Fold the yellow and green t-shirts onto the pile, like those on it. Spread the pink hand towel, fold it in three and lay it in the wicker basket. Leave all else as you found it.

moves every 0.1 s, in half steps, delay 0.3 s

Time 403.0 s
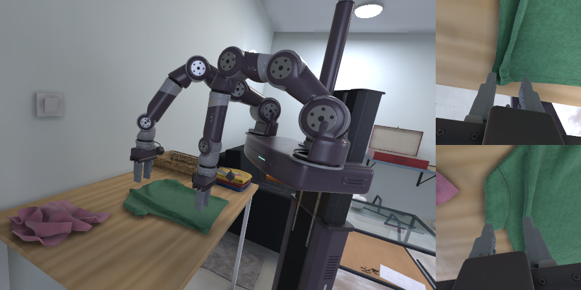C511 R437583447500600500537500593041e478469456 L500593426500600500537500593034e513467420

hold
hold
hold
hold
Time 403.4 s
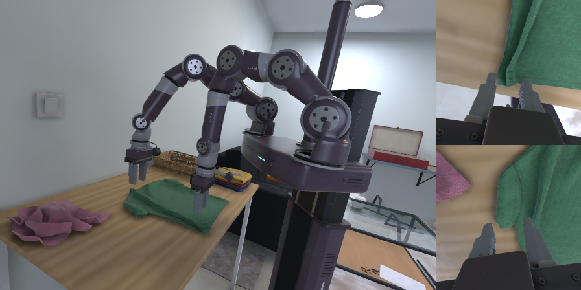C511 R436583444500600500534500594041e477469454 L500593425500600500535500594034e512467418

R498524496500500500505 L506514494500500500503
R495550492500498500500 L513528491500498500500
R493564489 L515534489
R491562491500498502500 L515534489500498500500
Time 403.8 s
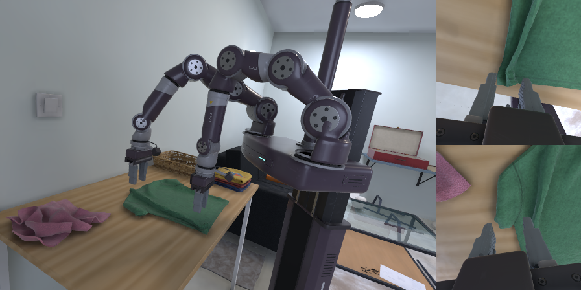C511 R436584444500600500534500594041e476471454 L500594425500600500535500594034e512468418

R491562491500498502500 L515534489500498500500
R493562491500498502500 L515534491500496502500
R496556494500498502500 L511538493
R500548498 L504540496
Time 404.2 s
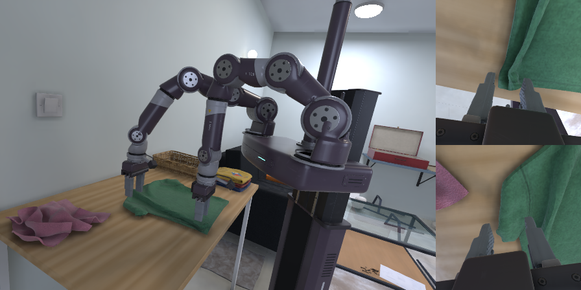C511 R434598442501600500533500594046e473484452 L503602422501600500533500594037e510474419

R502544500 L502540498e483542507
R502540500 L502536500e483538507
R502524500 L502524500
R502508498
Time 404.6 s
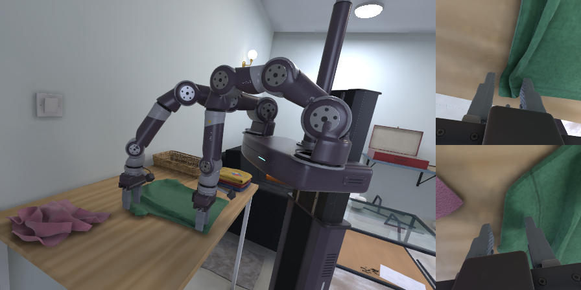C511 R433609441500600500532500595046e472495451 L504610422500600500532500595037e508483420

hold
hold
hold
L502504498500500500500
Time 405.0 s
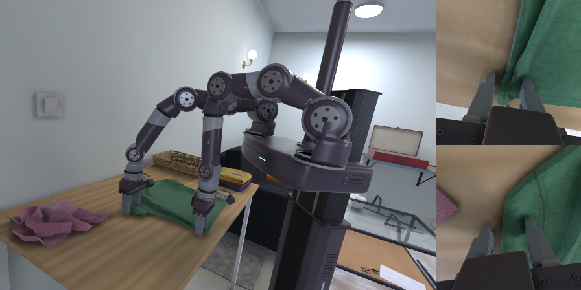C511 R433612441500600500532500595046e472498451 L504613422500600500532500595037e507485421

R502502500500500500495 L502504498500500500495
hold
R502502498500500500495 L502504498500500500495
hold
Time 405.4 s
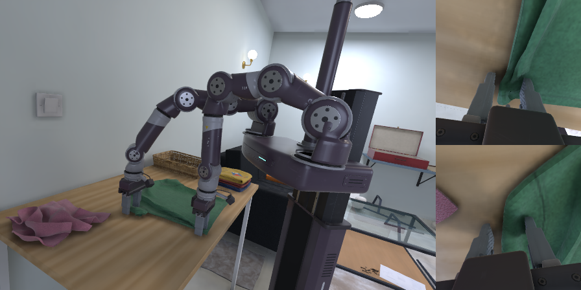C511 R433612441500600500532500595041e472498451 L504613422500600500532500595032e507485420

R502502498498500500495 L502504498498500500495
hold
R502502500500500500495 L502504498500500502495
L502504498500500502500
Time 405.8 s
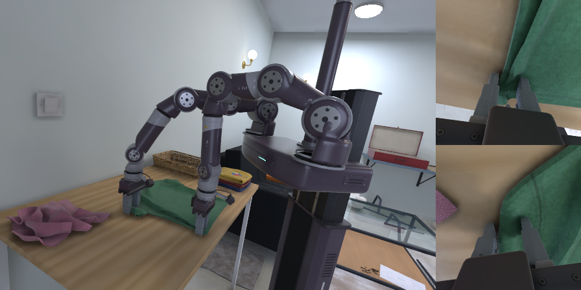C511 R433612441500600500532500595031e472498451 L504613422500600501532499595023e507485420

R502502498500500502495 L502504496498500500495
L502504496498500500500
R502502498500500500495 L502504498500500500496
hold
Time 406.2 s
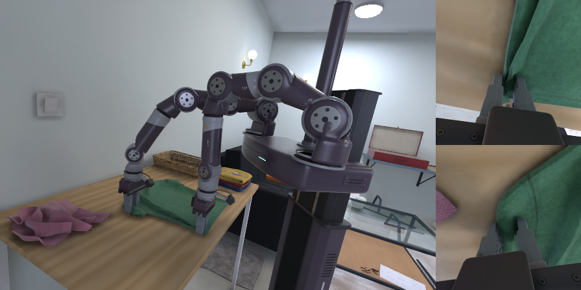C511 R433612441500600500532500595021e472498451 L504613422500600500532500595014e507485420

R502502498500500500495 L502504498500500500497
hold
R502502498498500500497 L504504498498500500497
hold
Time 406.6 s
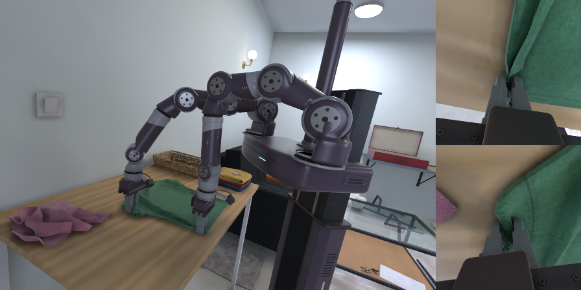C511 R433612441500600501532499595012e472498451 L504613422500600501532499595005e507485420

R502502500500500500497
hold
hold
L502504498500500500505
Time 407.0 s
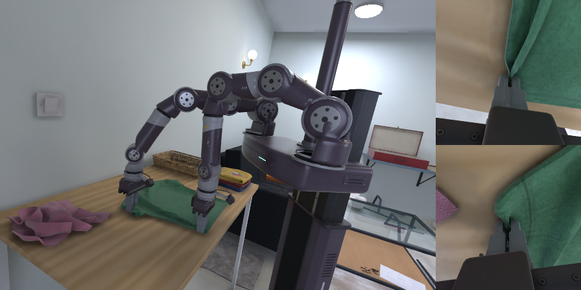C511 R433612441500600500532500595004e472498451 L504613422500600500532500595003e507485421

R502502500500500500497
hold
hold
R502502500500500500505
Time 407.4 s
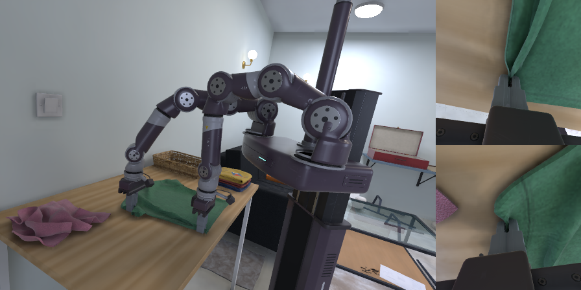C511 R433612441500600500532500595004e472498451 L504613422500600500532500595004e507485421

hold
hold
hold
hold
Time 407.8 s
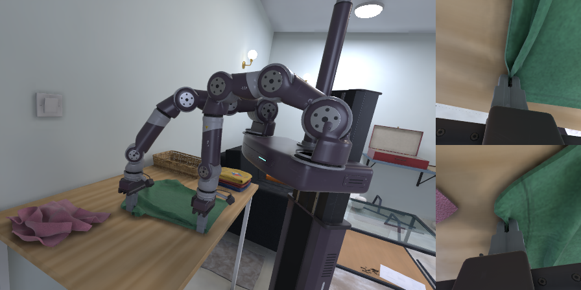C511 R433612441500600500532500595004e472498451 L504613422500600500532500595004e507485421

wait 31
R504482502494500504500 L504490500496500502500
R505464508490500505500 L504476502494500502500
R507454517486502505500 L505470508494500504500
R511456521486502505500 L509472513494500504500
R512462529486500505500 L511476517492500503500
R514466533488500503500 L511480521492500501500
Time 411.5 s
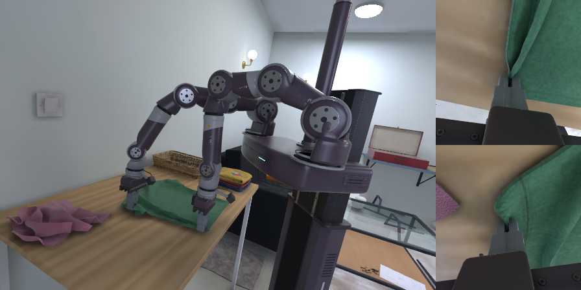C511 R433608442498600495532505595004e472490455 L504610422499600498532502595004e508481423

R515474537486500503500 L510484523492500501500
R515478541486500505500 L512488525494500504500
R517486545486498505500 L512492527494500504500
R519492545488498505500 L512494529492500501500
